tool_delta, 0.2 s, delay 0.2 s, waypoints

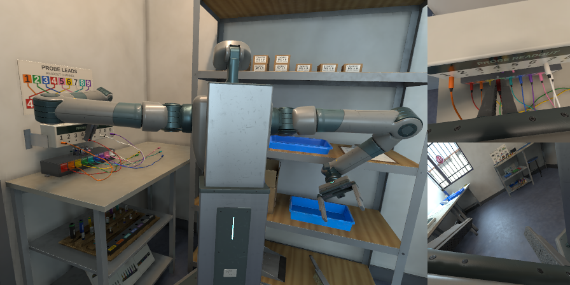R 508 416 803, -25 33 -91, -69 60 41, 128. L -666 255 1211, -44 88 16, 34 0 94, 11. Base. Camera 1235, 1 20 98, 100 -4 0

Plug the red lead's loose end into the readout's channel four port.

R500500500500500500500 L500501500500500500489 B500500500
